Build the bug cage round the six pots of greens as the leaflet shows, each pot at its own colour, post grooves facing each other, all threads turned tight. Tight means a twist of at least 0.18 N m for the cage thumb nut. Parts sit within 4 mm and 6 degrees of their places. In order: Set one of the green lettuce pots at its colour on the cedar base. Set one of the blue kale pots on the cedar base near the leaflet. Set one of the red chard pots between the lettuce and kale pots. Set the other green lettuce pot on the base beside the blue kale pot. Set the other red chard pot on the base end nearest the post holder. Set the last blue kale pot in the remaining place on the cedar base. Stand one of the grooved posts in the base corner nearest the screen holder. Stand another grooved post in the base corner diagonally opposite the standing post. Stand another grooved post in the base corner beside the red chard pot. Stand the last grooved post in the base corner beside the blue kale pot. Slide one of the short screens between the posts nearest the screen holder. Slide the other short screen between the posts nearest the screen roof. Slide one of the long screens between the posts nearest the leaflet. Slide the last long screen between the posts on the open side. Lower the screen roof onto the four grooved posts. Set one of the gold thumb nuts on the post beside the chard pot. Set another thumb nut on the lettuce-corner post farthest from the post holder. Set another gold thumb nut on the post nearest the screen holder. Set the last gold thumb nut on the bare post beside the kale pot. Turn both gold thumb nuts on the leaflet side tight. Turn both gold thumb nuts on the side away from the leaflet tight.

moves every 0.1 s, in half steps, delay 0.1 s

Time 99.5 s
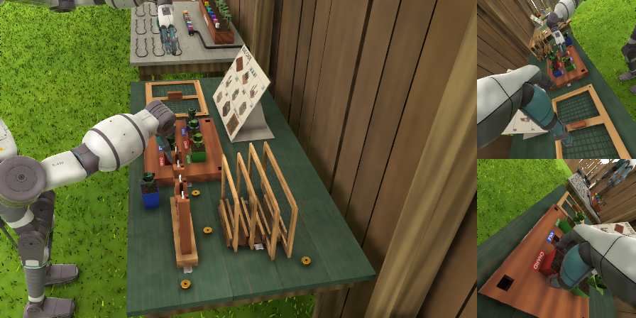C535 R449714566524597504479501598053t521521653i534593655m509594654e372662454 L428663705500600500463500593119t522514652i530370654m506370654e313619721

hold
hold
Rt501499500
hold
hold
Rm500501500
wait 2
R500474500
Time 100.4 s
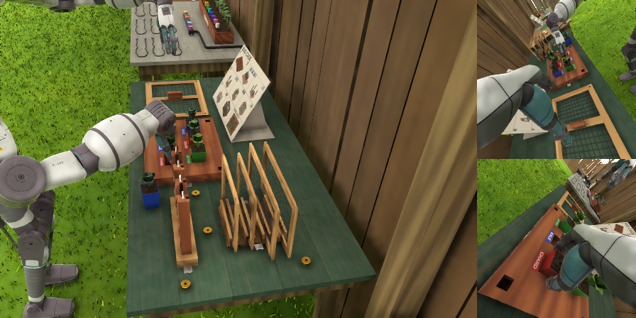C535 R449714566524597504479501598066t521515653i534601655m509601654e372662454 L427663705500600500463500593119t522514652i530370654m506370654e313619721

R500444500t500498500i500502500m500501500
R501418498t500495500i500505500m500505500
R497410498t500493500i500507500m500507500
R497404488499498504500
R494410471498498506500
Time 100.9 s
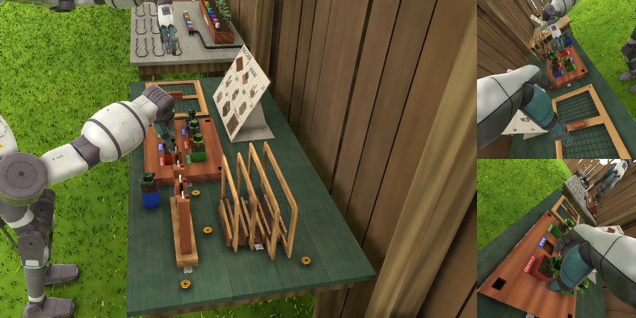C535 R449698566524597505479501598075t521511653i534605655m509606654e376658452 L427663705500600500463500593119t522514652i530370654m506370654e313619721

R491438441498496509500
R484470417497494510500
R484492404498494513500
R482504400497496515500
R485514399497496515500
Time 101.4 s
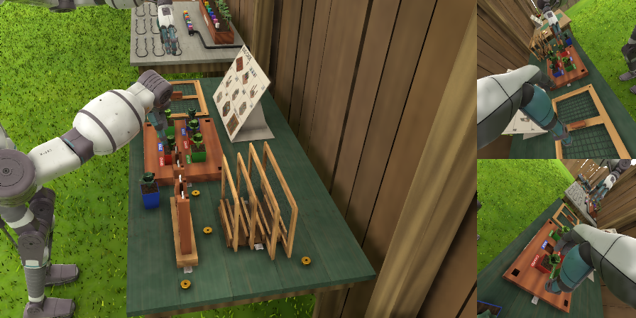C535 R445684549516599503475501597080t521508653i534608655m509608654e375648439 L427663705500600500463500593119t522514652i530370654m506370654e313619721

R483518401497494515500
R482522403497494515500
R484524407496496512500
R488524422497496510500
R490522443497496508500
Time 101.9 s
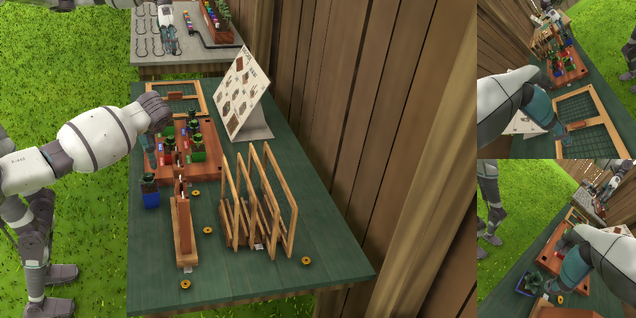C535 R440689523504600501471500596080t521508653i534608655m509608654e365641425 L428663705500600500463500593119t522514652i530370654m506370654e313619721

R495516469496498505500
hold
hold
hold
R498522499
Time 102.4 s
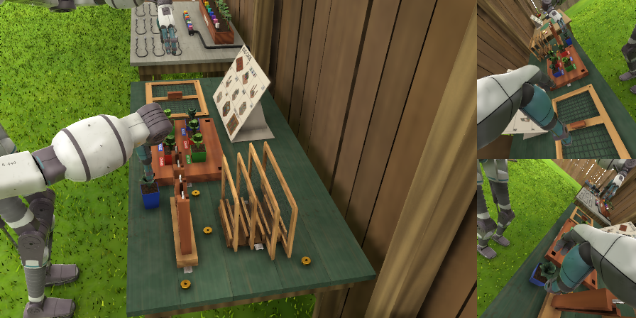C535 R438692515500600500469500595080t521508653i534608655m509608654e363639422 L428663705500600500463500593119t522514652i530370654m506370654e313619721

R500548497
R498564499
R501566498
R501568498500500500500
R500568500
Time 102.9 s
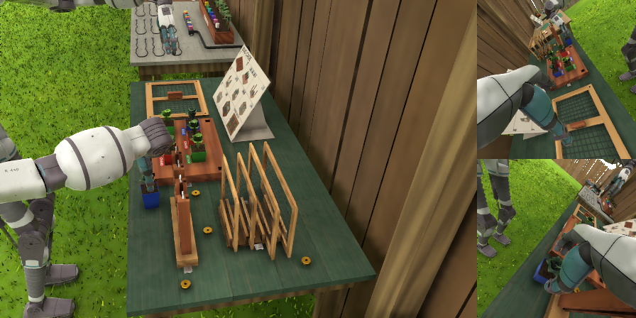C535 R438704514500600500469500595080t521508653i534608655m509608654e362643424 L428663705500600500463500593119t522514652i530370654m506370654e313619721

R500554500
R500536500
R500518500
hold
hold
